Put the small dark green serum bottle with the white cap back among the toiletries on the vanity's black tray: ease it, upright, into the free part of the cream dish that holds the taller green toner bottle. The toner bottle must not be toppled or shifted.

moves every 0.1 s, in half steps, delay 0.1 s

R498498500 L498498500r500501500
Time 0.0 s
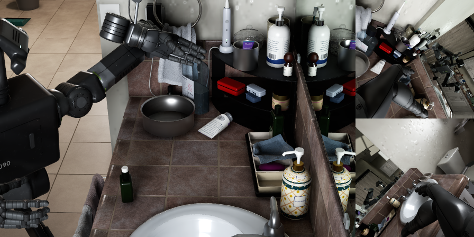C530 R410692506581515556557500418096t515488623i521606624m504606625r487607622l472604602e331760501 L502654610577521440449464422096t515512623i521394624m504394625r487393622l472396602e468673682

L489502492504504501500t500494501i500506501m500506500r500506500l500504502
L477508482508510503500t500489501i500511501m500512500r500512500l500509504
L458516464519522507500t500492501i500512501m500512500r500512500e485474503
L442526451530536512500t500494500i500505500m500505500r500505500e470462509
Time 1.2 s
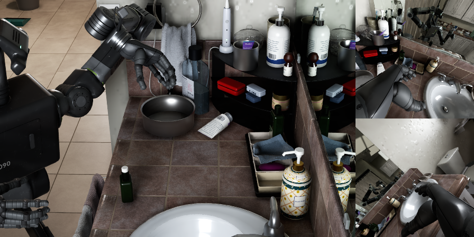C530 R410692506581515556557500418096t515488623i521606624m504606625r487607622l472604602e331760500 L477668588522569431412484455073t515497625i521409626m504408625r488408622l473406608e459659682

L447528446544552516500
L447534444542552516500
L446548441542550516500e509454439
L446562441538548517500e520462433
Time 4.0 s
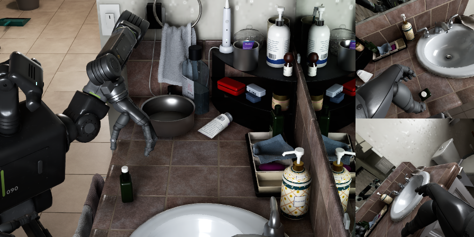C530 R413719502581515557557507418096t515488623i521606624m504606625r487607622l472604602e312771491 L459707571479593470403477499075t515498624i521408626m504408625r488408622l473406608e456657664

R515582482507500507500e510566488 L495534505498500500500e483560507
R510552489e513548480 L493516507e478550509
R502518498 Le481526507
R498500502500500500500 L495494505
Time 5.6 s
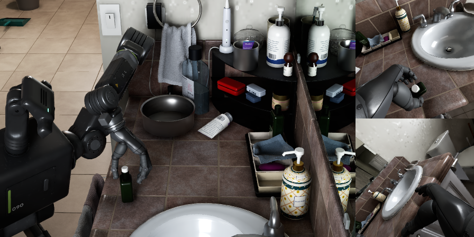C530 R416732499580516558556513418096t515488623i521606624m504606625r487607622l472604602e314784488 L456729569479593469403477499045t516481624i521422625m504421625r488420622l473418610e459670660

L494516499t499506501i500498500m500499500
hold
L500500500
hold
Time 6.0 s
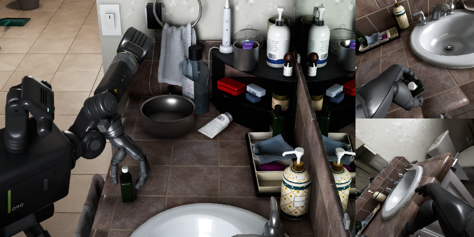C530 R416732499580516558556513418096t515488623i521606624m504606625r487607622l472604602e314784488 L455732568479593469403478499048t515484624i521422625m504421625r488420622l473418610e459669659

hold
Lt501495500i500505500m500504500r500505500l500503500
hold
Lt500495500m500504500r500505500l500503500
Lt500496500i500504500m500504500r500505500l500503500
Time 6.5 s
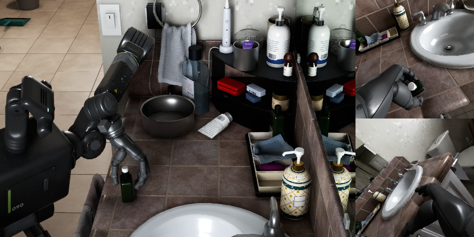C530 R416732499580516558556513418096t515488623i521606624m504606625r487607622l472604602e314784488 L455732568479593469403477499042t515482625i521425625m504424625r488424622l473421610e459669659

Lt500496500i500504500m500504500r500505500l500503500
Lt500496500i500504501m500504501r500505500l500503500
Lt500496500i500504501m500504501r500505500l500504500
Lt500500499i500499500m500504500r500505500
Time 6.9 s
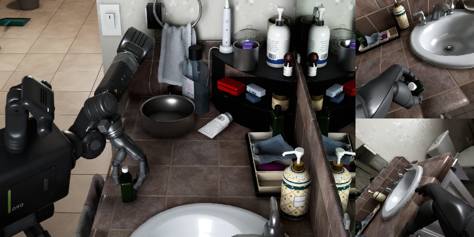C530 R416732499580516558556513418096t515488623i521606624m504606625r487607622l472604602e314784488 L455732568479593469403478499035t515478625i521429626m504428625r488430622l473424609e459669659

Lt500501500m500506500r500505500l500504500
Lt500498499i500504499m500501499r500505500l500505500
Lt501489498i500509499m500501499l500508500
Lt501480496i500512498m500502499r500501500
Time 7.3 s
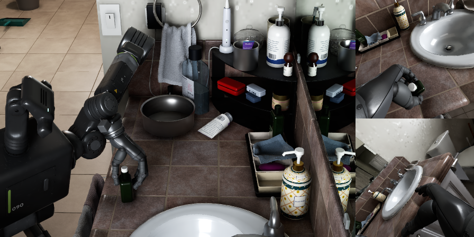C530 R416732499580516558556513418096t515488623i521606624m504606625r487607622l472604602e314784488 L455732568479593469403478499034t515479624i521430625m504431625r488435622l473430610e459669659

Lt501476494i500512497m500505498r500503499
Lt501478495
L500488502i499512497
L500472502m500504499
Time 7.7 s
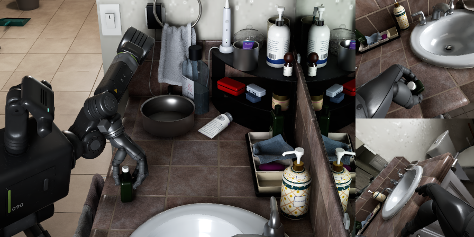C530 R416732499580516558556513418096t515488623i521606624m504606625r487607622l472604602e314784488 L455732568479593469403478499030t515477624i521431626m504432625r487434622l473435610e459669659

L509448509498494500500
L527428522500486498500
L550432540500476500500
L574454556500466500500
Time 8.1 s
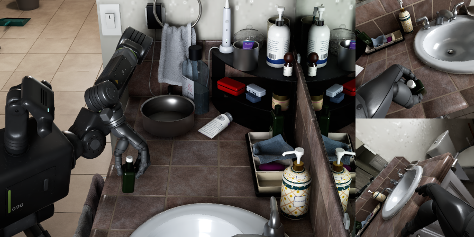C530 R416732499580516558556513418096t515488623i521606624m504606625r487607622l472604602e314784488 L458722570481593468403478494029t516476624i521431626m504432625r487434622l473435610e458670661

L588482569500458500500e517548543
L594496574500452500500
L594498572500446500500
L594498572500442498500
